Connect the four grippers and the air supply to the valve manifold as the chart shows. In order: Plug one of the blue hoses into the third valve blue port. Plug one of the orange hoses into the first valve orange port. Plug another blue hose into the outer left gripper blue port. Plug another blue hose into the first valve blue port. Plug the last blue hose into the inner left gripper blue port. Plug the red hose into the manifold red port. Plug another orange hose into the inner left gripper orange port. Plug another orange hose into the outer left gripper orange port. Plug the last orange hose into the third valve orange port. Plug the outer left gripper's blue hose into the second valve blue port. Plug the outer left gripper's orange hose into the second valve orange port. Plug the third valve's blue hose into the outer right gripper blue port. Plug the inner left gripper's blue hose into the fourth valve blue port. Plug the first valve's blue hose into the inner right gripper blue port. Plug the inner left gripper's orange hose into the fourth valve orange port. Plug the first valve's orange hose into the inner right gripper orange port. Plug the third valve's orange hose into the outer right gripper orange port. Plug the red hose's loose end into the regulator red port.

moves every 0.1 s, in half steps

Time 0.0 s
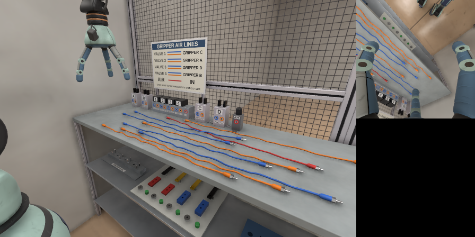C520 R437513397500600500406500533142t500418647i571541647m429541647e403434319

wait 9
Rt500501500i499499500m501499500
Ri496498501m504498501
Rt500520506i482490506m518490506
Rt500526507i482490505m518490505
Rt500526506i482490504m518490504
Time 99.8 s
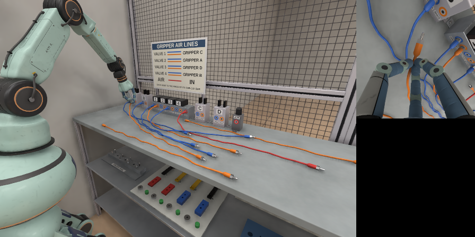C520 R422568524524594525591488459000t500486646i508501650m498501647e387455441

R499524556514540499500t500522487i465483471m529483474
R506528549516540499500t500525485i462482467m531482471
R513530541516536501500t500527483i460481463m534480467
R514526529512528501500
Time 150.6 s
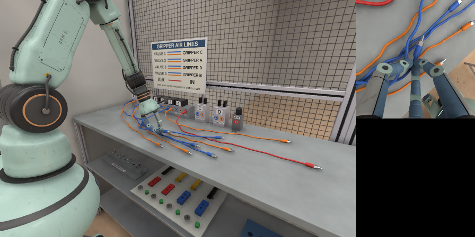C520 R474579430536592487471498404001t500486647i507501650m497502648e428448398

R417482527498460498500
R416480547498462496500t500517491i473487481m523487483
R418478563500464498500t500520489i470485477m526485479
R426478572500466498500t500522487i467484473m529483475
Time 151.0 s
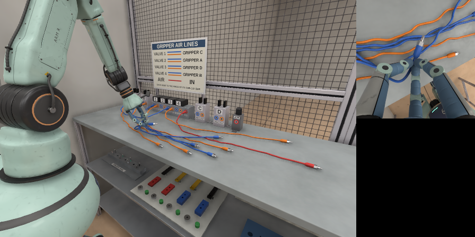C520 R456574440541591498500498400000t500486647i507501649m497502648e419445395

R439480583500466498500t500525485i464482469m531482471
R450484592500468498500t500527483i462481465m534481467
R468488600500468498500t500528481i461481463m535480465
R483492603502468498500t500528482
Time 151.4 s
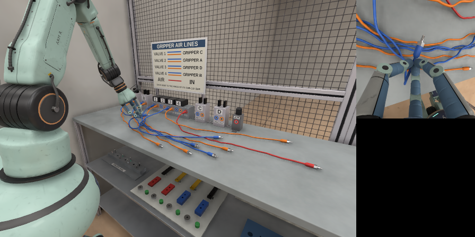C520 R445570463543590509528497404000t500486647i507501649m497501648e414447401

R499496604502470498500m535480466
R511498605502474498500
R519500606502474498500
R523500606500474498500
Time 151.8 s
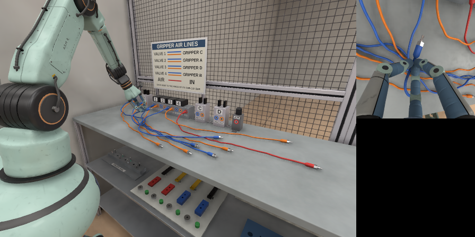C520 R447570487541589518547496412000t500486647i507501649m497501648e415453411

R525502604500474498500
R524504600502476498500
R527512587504478496500
R528522571502480496500
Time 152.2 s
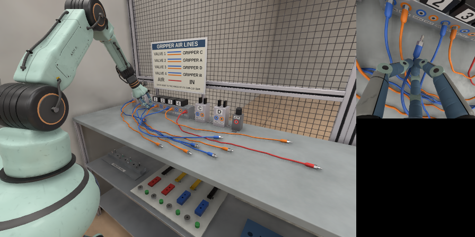C520 R453572507539589525562495422000t500486647i507501649m497501648e418463422

R526530550502484498500
R523528534502488498500
R515518515t500526484i463482468m532482470
R506506504502498500500t500523486i466483471m530483473
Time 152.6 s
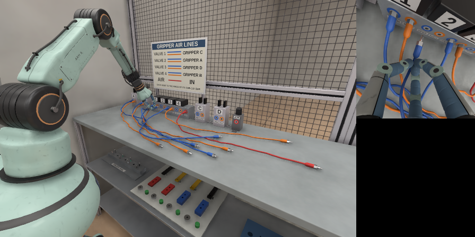C520 R456577514537588528567495426000t500486647i507501649m497501648e420470427

Rt500521488i469485475m527485477
Rt500515492i476489483m520489485
Ri477490484m519489486
R504500502
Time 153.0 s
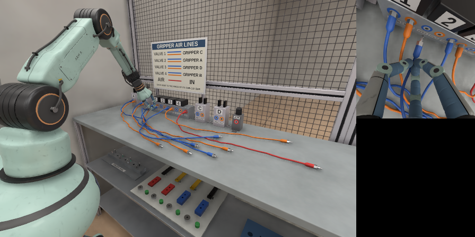C520 R456577514537588529567496426000t500485647i507501649m497501648e420470427

R511498509
R515498509
hold
hold
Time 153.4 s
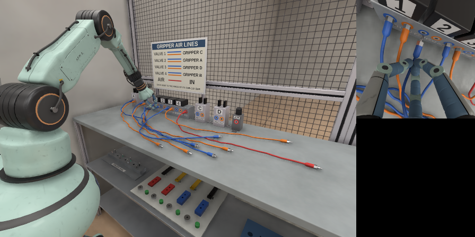C520 R459576515537588529567496426000t500485647i507501649m497501648e421471428

R500500500
hold
hold
hold
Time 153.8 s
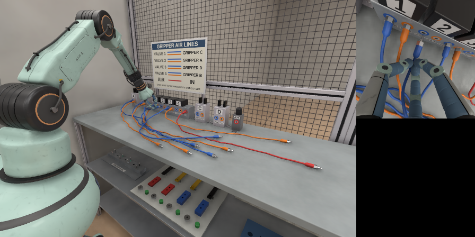C520 R459576515537588529567496426000t500485647i507501649m497501648e421471428

R504504504
R505506508
R505506506
R504504504
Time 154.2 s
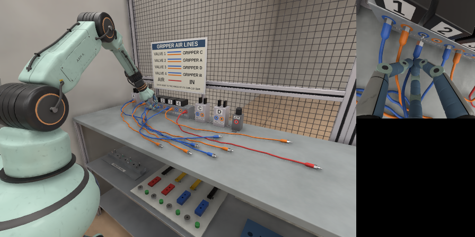C520 R460577516537588529567496426000t500485647i507501649m497501648e422472429

R504504502
R504504502
R505500506
R503498506
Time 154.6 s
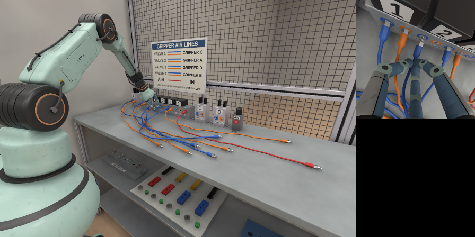C520 R460578517537588529567496426000t500485647i507501649m497501648e422473429

R502498504
hold
Rt500516492i475489483m521488485
Rt500519490i472487479m524486481
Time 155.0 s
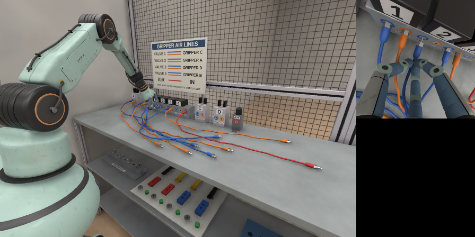C520 R461578518537588529567496426000t500486647i507501649m497501648e422473429

R502502502t500522487i467484473m529484475
R505502506t500525485i465483470m531482472
R511500513t500527483i462481466m534481468
R513500517t500528482i461481464m535481466
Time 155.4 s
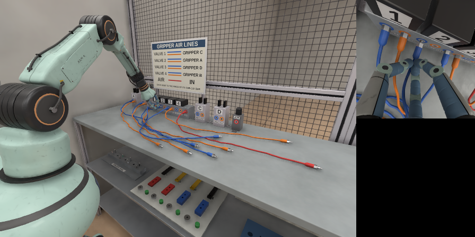C520 R462578519537588528567495426000t500486647i506501649m497501648e423474430

R513500517
R514500521
R518502524
hold
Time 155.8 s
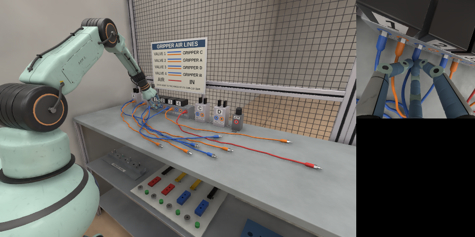C520 R463577520537589528567495426000t500486647i506501649m497501648e423477431

hold
R503502508
R498502502
R496502496
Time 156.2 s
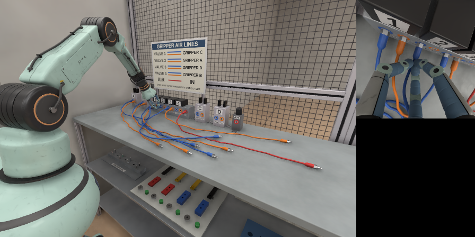C520 R462577520537589528568495426000t500486647i506501649m497501648e423476431

R495502494
R494502496
Rt500526484i464482467m533482469
R498502498t500522488i468484474m529484476
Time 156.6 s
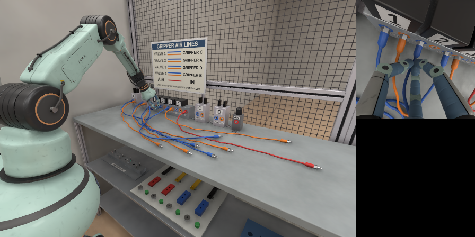C520 R462577519537588529567496426000t500486647i506501649m497501648e423474430

Rt500524485i465483470m531483472
Rt500527483i463481466m534481468
Rt500500497i487495491m509495492
Rt500487500i506506501m493505501
hold
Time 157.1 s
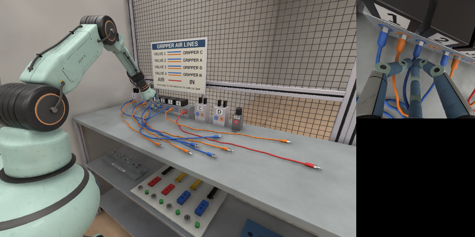C520 R462578519537588529567496426002t500484646i507500649m497501647e423474430

Ri502505499m495504500
Rt500497500i499501498
Ri498499497
hold
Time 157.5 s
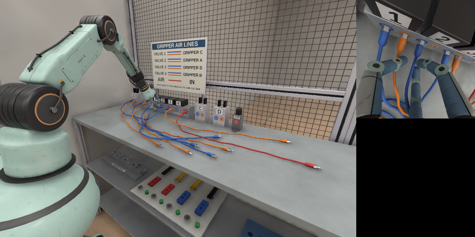C520 R462578519537588529567496426015t500474647i509505648m492505647e423474430

hold
hold
hold
R495476494
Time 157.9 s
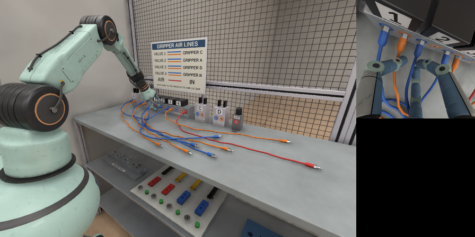C520 R462578519537588529567496426015t500473647i509505646m492505647e423474430

R491454485500502500500
R491446465500510500500
R493454443500520500500
R498474424498532502500
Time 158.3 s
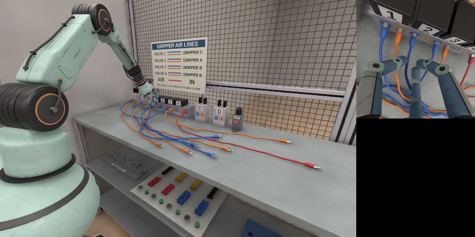C520 R460567511539588526562496421015t500473647i509505646m492505647e421465423

R503496410498542502500
R506508404498548502500
R506508404498548502500
R506508404498548500500
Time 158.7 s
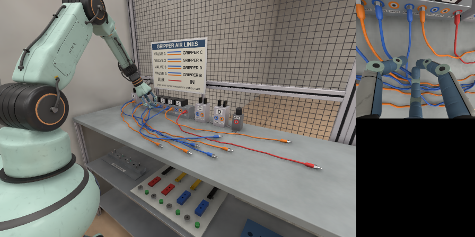C520 R461567491544589512532497405015t500473647i509505646m492505646e420458416

R508508404498548500500
R508508404498548502500
R508510404498548502500
R506510404498546502500
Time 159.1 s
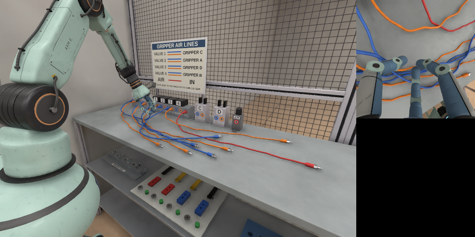C520 R462569469545589496497497400015t500473647i509505646m492505646e420454410

R508512404498546502500
R508514406498546502500
R508514408498546502500
R508514408498546502500
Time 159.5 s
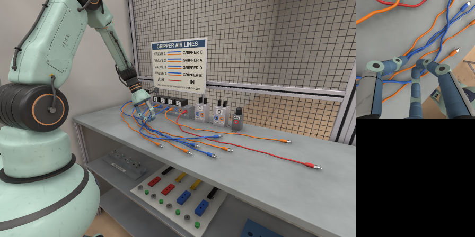C520 R463572448540589480463496407015t500473647i509505646m492505646e422450405

R507514412498544502500
R507514412498544502500
R507514414498542502500
R506512432498532500500
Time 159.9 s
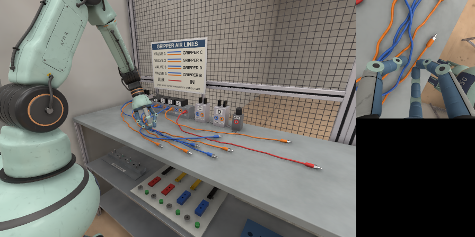C520 R464575428530590468435495424015t500473647i509505646m492505646e425449400

R504508452498522500500
R502504474498514500500
hold
hold
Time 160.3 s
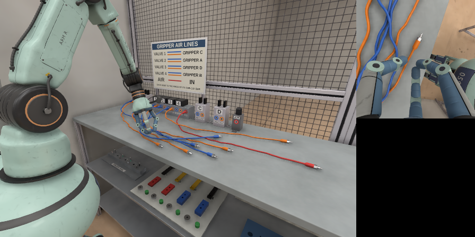C520 R465576421527590464427495432015t500473647i509505646m492505646e426448399

hold
R507518491505502506500
R516536479511504511500
R518542477511504509500
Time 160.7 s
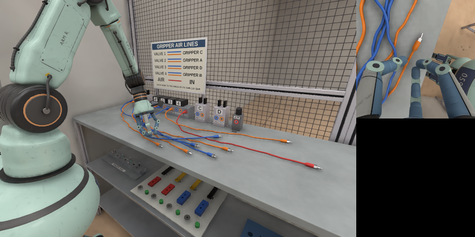C520 R466580419523592467426494433015t500473647i509505646m492505646e429449399

R513540483507504507500
R507536493504502504500
R502530498
R500516500502500500500
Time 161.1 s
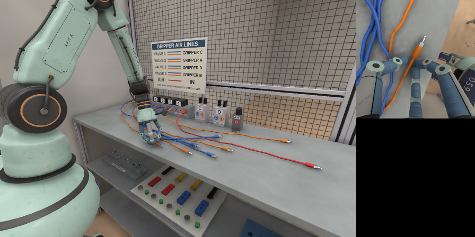C520 R468587417519594470425494434015t500474646i509505646m492505646e433452402

Rm498499501
Rm496499502
Rt500498502m495499503
Rm493499503
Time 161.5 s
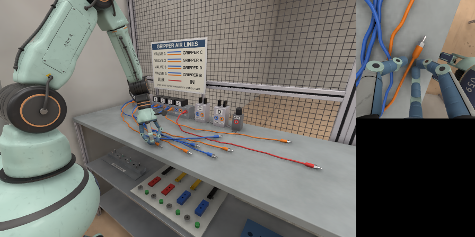C520 R468587417519594471425496434013t500474646i509505646m493505646e433452401

Rt500504501i496498501m503498501
Rt500505500i496498500m503497500
Rt500505500i495498500m503498500
Rt500505500
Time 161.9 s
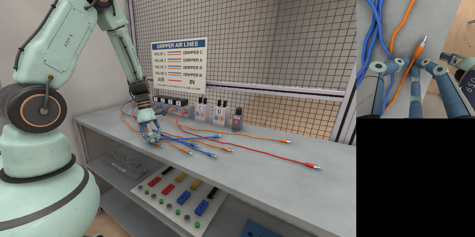C520 R468587417520594472425496434008t500478646i508503648m495503647e433452401

Rt500505500
Rt500505500
Rt500505500
Rt500504500i492497498m504497500
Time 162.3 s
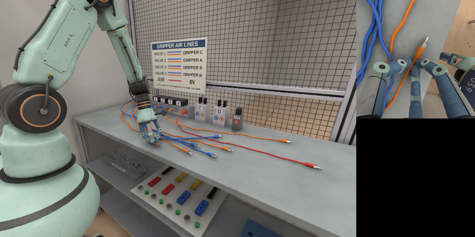C520 R468587417519594472425496434005t500483646i508503649m496503647e433452401

Rt500504500
Rt500505500
Rt500506500
Rt500504500
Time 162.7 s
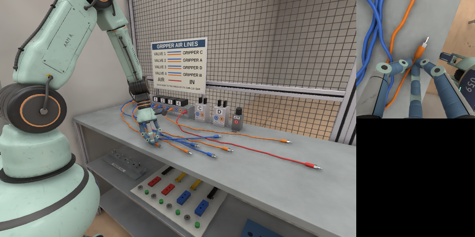C520 R468587417519594472425496434003t500484648i508503650m497502648e433452401

Rt500511495i480490488m514492491
R498506496t500521488i468483476m527484479
R498500496t500529481i460479462m535479465
R500490498i461480463m535480466
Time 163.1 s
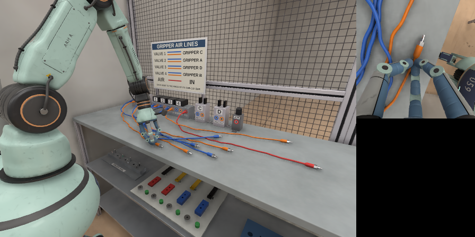C520 R468587417519594471425495434000t500486647i507501649m497501648e433452401

R500478498t500526484i463481466m533481469
R500468500t500520488i469485475m527485478
R500464500t500514493i476489484m520489486
R500466500i477489484
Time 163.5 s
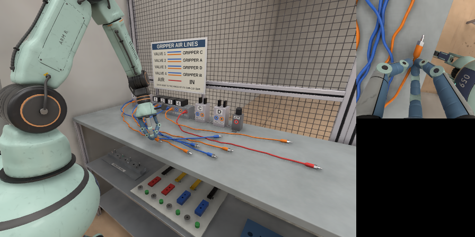C520 R468580417519594471425495434001t500485647i507501649m497501648e430448397

R500472500
R500486500m520489486
hold
hold
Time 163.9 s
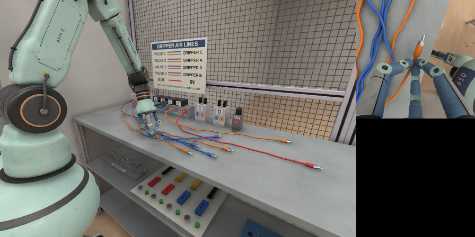C520 R468577417519594471425495434001t500485647i507501649m497501648e429447394

R499490518498490500500
R495480538498478498500
R491470555498470498500
R489466565496464498500
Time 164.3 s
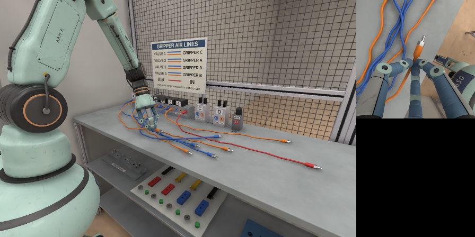C520 R467572426525593473438494422001t500485647i507501649m497501648e426446395

R490464571496460496500
R490466573498458498500t500516492i475488483m521488485
R490470573498458498500
R490476573498460498500t500518490i472486479m525487481
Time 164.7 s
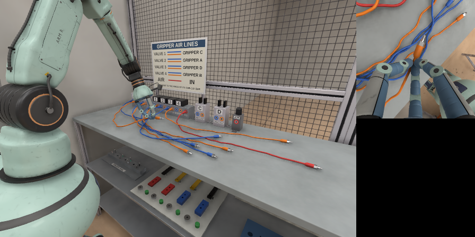C520 R465565443534592480465493406001t500485647i507501649m497501648e422446397

R490480573496460498500t500521488i469485475m528485477
R490484571496458496500t500523486i466483471m530483473
R490490571498458496500t500526484i464482467m533482469
R490494571498460498500t500528482i461480463m535481466
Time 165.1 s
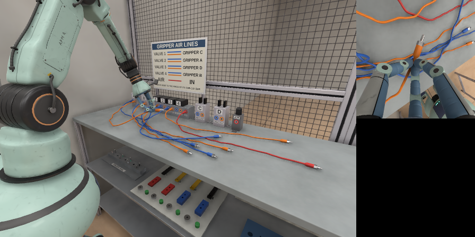C520 R463562459541591490496491401000t500486647i506501649m497501648e420448401

R490500573498460498500
R490504575498458498500
R490506577498458498500
R489508579498458498500
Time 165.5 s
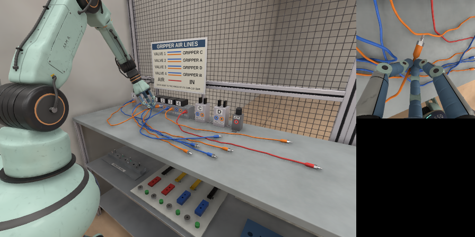C520 R461563477544590501527488404000t500486647i506501649m497501648e419452408

R489514579498460496500
R489518583498458496500
R491522584498458498500
R495524580498460498500
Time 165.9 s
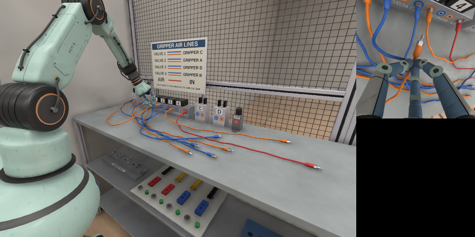C520 R459567495544589512555485418000t500486647i506501649m496501648e419459417

R502530572500466498500t500523487i467484472m530484474
R509534561500472498500t500519489i471486477m527486479
R514532543500480498500t500520489i470485476m528485478
R518528530500486500500t500515492i476489483m522489485
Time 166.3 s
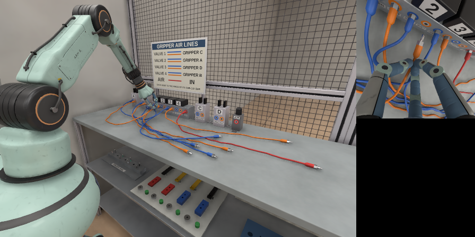C520 R462574507542589519569483430000t500485647i506501649m496501648e421467425

R511516515t500514493i477489485m520490486
R504506504502498500500
hold
Ri477489484
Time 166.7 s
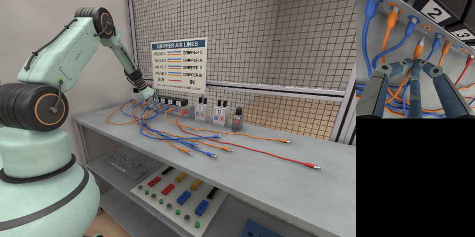C520 R463575508541589521570483431001t500485647i506501649m496501648e422469426

hold
R505504506
R515506513498500502500
R515506513
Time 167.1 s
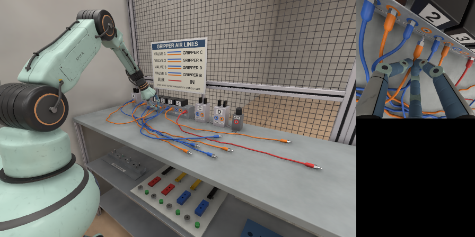C520 R465576510540589520570483431001t500485647i506501649m496501648e423471427

R507504509
R502502502
hold
hold
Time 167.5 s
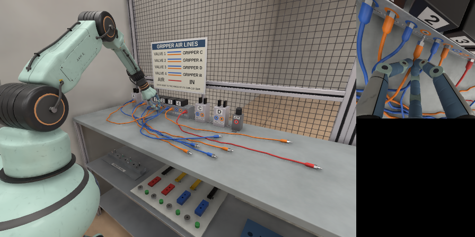C520 R465576510540589520570483431001t500485647i506501649m496501648e423472428

hold
R504502502
R508506505
R508506505
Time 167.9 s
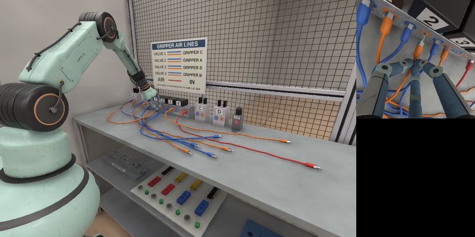C520 R466577511540589520570483431001t500485647i506501649m496501648e424472428

R506504504
R506504504
R506504504
R503502506
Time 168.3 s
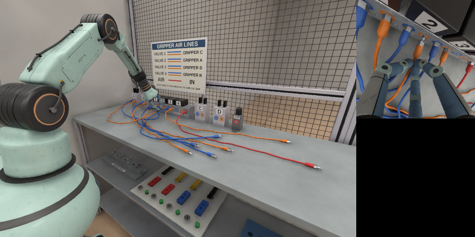C520 R467578512540589520570483431001t500485647i506501649m496501648e424473429

R503500506
R502498504
hold
Rt500517491i474487481m524488482
